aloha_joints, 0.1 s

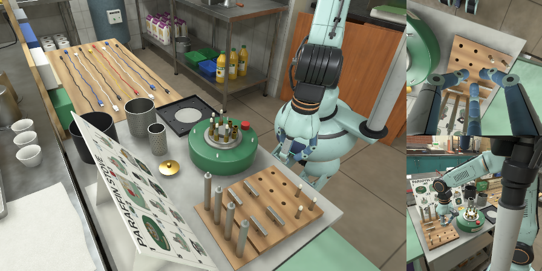R joints -31 3 114 -7 56 -42, 328 195 150, 0 -1 -100, 24 97 -1, 22, tips 0 -19 147, 16 9 146, -16 10 146. Torso joints 216. Base. Camera 789 478 627, -43 -64 -64, -83 56 0
[-0.545, 0.044, 1.986, -0.117, 0.971, -0.728, 0.15, 0.000, -0.019, 0.147, 0.016, 0.009, 0.146, -0.016, 0.010, 0.146, 0.216, 0.000, 0.000, 0.000]

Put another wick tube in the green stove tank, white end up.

[-0.629, 0.111, 2.005, -0.136, 0.887, -0.639, 0.15, 0.000, -0.019, 0.147, 0.016, 0.010, 0.146, -0.017, 0.010, 0.146, 0.216, 0.000, 0.000, 0.000]
